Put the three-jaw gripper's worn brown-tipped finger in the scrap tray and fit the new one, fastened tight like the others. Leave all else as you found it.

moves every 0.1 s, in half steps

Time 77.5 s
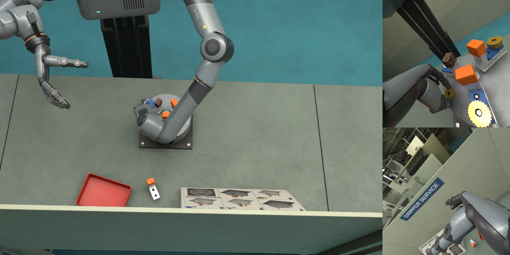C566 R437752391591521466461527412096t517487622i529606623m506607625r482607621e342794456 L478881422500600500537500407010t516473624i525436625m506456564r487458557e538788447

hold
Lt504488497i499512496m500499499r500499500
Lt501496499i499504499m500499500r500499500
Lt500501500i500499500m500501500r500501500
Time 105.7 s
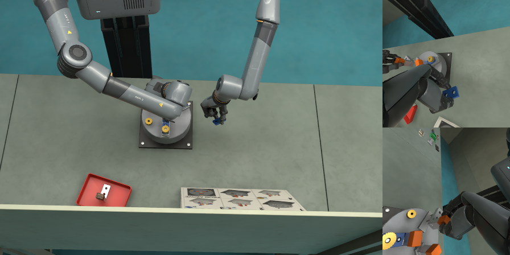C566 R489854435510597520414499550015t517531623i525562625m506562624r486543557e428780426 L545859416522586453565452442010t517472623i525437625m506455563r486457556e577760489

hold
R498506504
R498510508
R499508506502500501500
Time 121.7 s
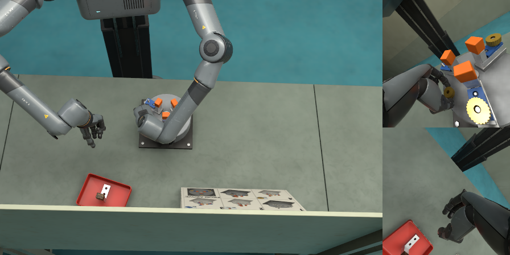C566 R434857392516585450514548587033t516522623i526572625m506572624r487541566e358770434 L478882422500600500536500407013t517474623i525432624m506456575r487460567e537789446

Li500503500
Lt500498500i500502500
Lt501493498i500507498m500500498r500500498
Lt501487496i499513496m500500497r500500497
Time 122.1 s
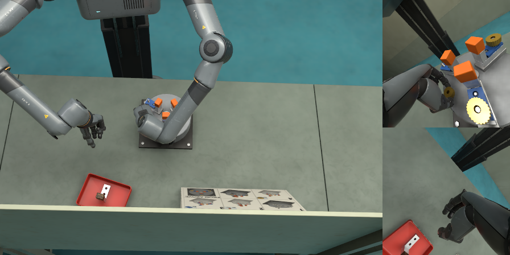C566 R434857392516585450514548587033t516522623i526572625m506572624r487541566e358770434 L478882422500600500536500407011t517472623i525433624m506456574r487460566e537789446

Lt502486496i499514496m500500497r500500497
Lt502486496i499514496m500500497r500500497
Lm500500497r500500497
Lm500500497r500500497
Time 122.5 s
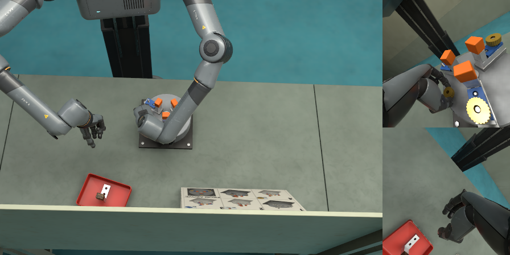C566 R434857392516585450514548587033t516522623i526572625m506572624r487541566e358770434 L478883422500600500536500407009t515471623i525434624m506456570r487460562e537790446

Lm500500497r500500497
hold
Li499514496m500500497r500499497
hold
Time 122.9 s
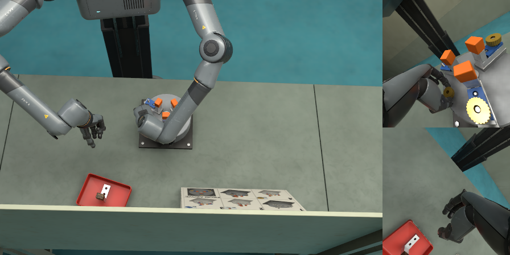C566 R434857392516585450514548587033t516522623i526572625m506572624r487541566e358770434 L478883422500600500536500407009t515471623i525434624m506456566r487459558e537790446

L500492500t504486497m500500497
L500478500m500499498r500499499
L500466500
L500464500
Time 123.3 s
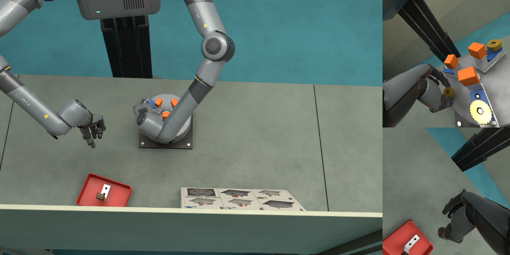C566 R434857392516585450514548587033t516522623i526572625m506572624r487541566e358770434 L478878422500600500536500407010t516471623i525434625m506455564r487458557e539787446

L499472502
L500486500
hold
L500500500
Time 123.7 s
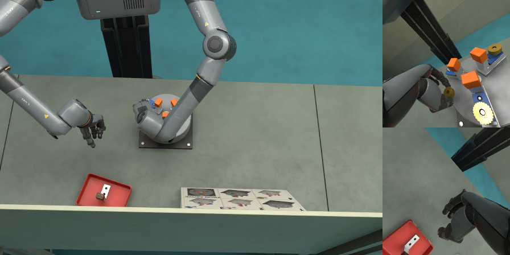C566 R434857392516585450514548587033t516522623i526572625m506572624r487541566e358770434 L478875422500600500536500407010t516471623i525434625m506455564r487458557e540785446

hold
L501486503
L501464503
L499452515
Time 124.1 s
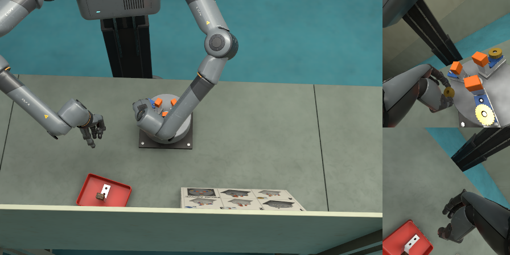C566 R434857392516585450514548587033t516522623i526572625m506572624r487541566e358770434 L478870422500600500536500407010t516471623i525434625m506455564r487458557e541783447

L498458539500502500500
L498470562500504500500
L499484573500506500500
L499500569502506501500
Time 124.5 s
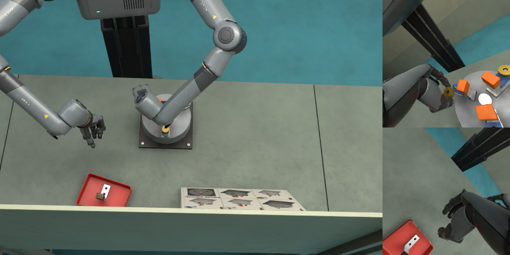C566 R434857392516585450514548587033t516522623i526572625m506572624r487541566e358770434 L478865435500600499533499406010t516471623i525434625m506455564r487458557e547778449

L499514551502504501500
L500516531
L500508513
hold
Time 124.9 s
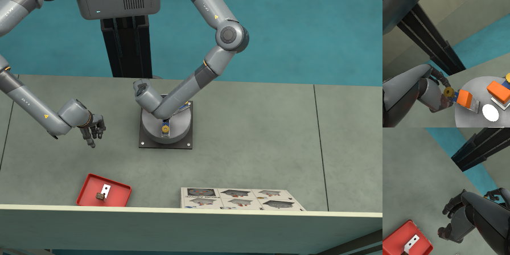C566 R434857392516585450514548587033t516522623i526572625m506572624r487541566e358770434 L478867441500600500532500405010t516471623i525434625m506455564r487458557e549779451

hold
hold
L499504502499500502500
L497508501496500503500
L499512502
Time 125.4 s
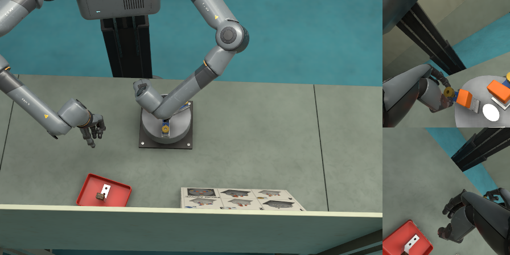C566 R434857392516585450514548587033t516522623i526572625m506572624r487541566e358770434 L477868441499600499532499405010t516471623i525434625m506455564r487458557e550779451

L500514500
L500516500
L500514500
L499508502
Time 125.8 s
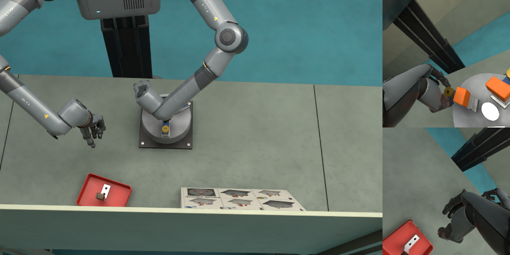C566 R434857392516585450514548587033t516522623i526572625m506572624r487541566e358770434 L478872441499600499532499405010t516471624i525434625m506455564r487458557e549781451

hold
hold
L498502499501544498500t504485496r500499500e463496477
L497502501502588496500
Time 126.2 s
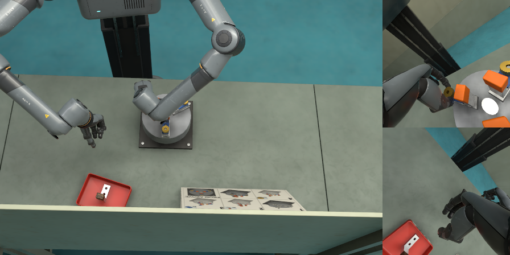C566 R435857393516585450514548587033t516522623i526572625m506572624r487541566e358770433 L478872441499600499511499401010t517471624i525434625m506455564r486458557e546781449

R496500500 L497504501502604496500
L500502500501606498500
R500500500 L503502499498606499500
L504502500498606499500e434466476
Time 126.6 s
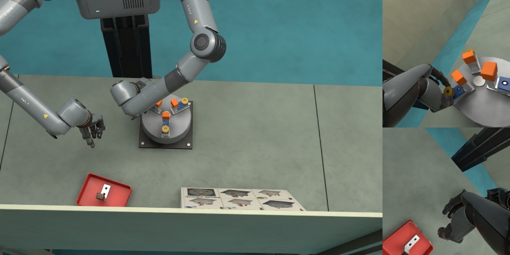C566 R434857393516585450514548587033t516522623i526572625m506572624r487541566e358770434 L477872442499600500438499422010t517470623i525433625m506455564r486457557e530778441

L505502498498606499500
L505502498501600498500
L504502496501564498500
hold
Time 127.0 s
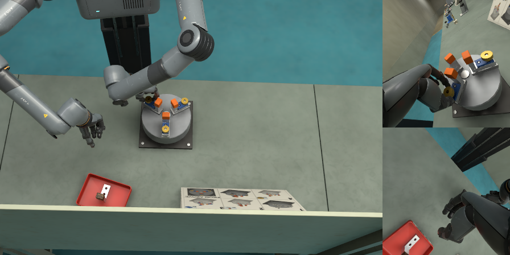C566 R434857393516585450514548587033t516522623i526572625m506572624r487541566e358770434 L478872443500600501406500467010t517470623i525433625m506455564r486457557e520771438

L503502495
hold
Lt503490497i499512496
L501500498498496499500t501497499i500504499
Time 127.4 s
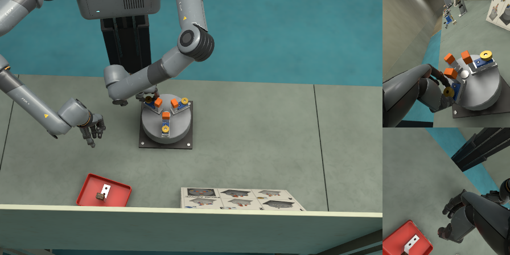C566 R434857393516585450514548587033t516522623i526572625m506572624r487541566e358770434 L478872443500600501405500468010t516471623i525434625m506455564r486457557e520771438

L500500500498486499500t501500500i500499500
L500500500499450502500t500501500i500498500
L499500497499416502500t500501500i500498500
L499500497500400500500t500502500i500498500
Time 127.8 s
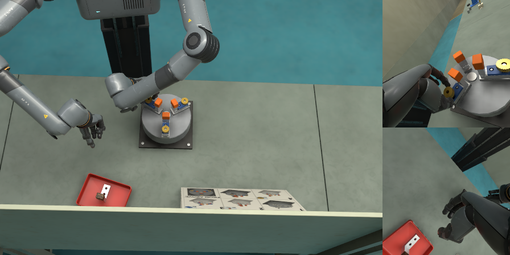C566 R434857392516585450514548587033t516522623i526572625m506572624r487541566e358770434 L478872442500600500427500432014t516473624i526430625m506455564r486457557e525774439

L499500497500396500500t500503500i500497500
L499500497500396500500t500504500m500500501r500500501
L499502497499396502500t501504500i500499500m500501505r500501505
L499500497499396502500i500501500m500500506r500501505
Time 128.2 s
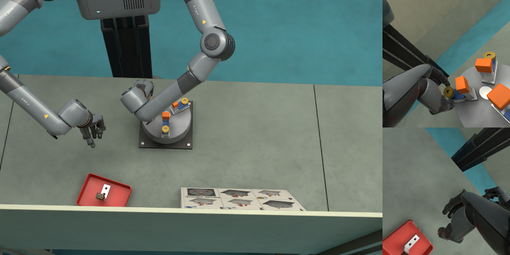C566 R434857392516585450514548587033t516522623i526572625m506572624r487541566e358770434 L477872441501600500495500400019t517477624i526428625m506456567r487458560e538780444

L499500497500402500500m500500506r500501505
L499500497501438503500t500501500m500500506r500501505
L500500500501478503500r500501504
Lm500501503r500501503
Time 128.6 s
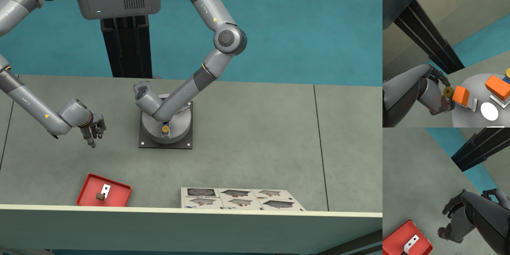C566 R434857393516585450514548587033t516522623i526572625m506572624r487541566e358770434 L478872441500600500532500405019t517478624i526429625m506456574r487459566e548782450

L497498501500500500500
Lm500500501e497490496
L500500500
hold
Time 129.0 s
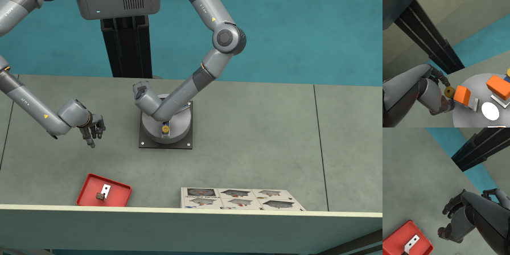C566 R434857392516585450514548587033t516522623i526572625m506572624r487541566e358770434 L477872441500600500532500405019t517478624i526429625m506456575r487460567e547780450

hold
hold
L500500500t500495500i500504500
L500500500500502500500
L502500501500504500500t500495500i500505500
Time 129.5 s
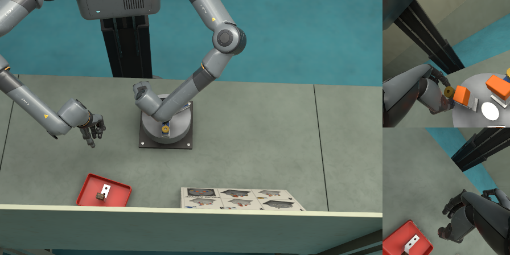C566 R434857392516585450514548587033t516522623i526572625m506572624r487541566e358770434 L477872441500600500532500405014t517475624i525431625m506456575r487460567e547781450

Lt500496500i500499500
L501500498500502500500t500496500i500499500
L500500500500510500500t500499499i500504499
L501500503500542500500t501493498i499511498m500500498r500500498
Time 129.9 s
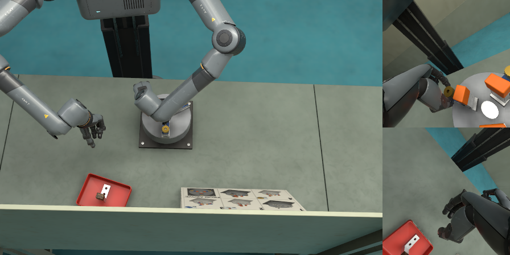C566 R434857392516585450514548587033t516522623i526572625m506572624r487541566e358770434 L477872441500600500528500404012t517472624i525431625m506456575r487460567e546780449

L500500504500578500500t501487496i498517495m500500497r500500497
L498500504500598500500t502484496i499517495m500500497r500500497
L501500503498602499500m500500497r500500497
L501500503498606499500t503484495m500500497r500500497
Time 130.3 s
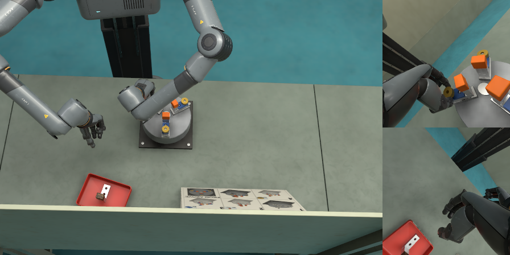C566 R434857392516585450514548587033t516522623i526572625m506572624r487541566e358770434 L478872442499600500463500407009t516471623i525434625m506456571r487460563e534778443

L501500503500606500500m500500497r500500497
L503500504501606498500m500500497r500500497
L503500504499598497500
L501500503498564499500t503485496m500500497r500499498
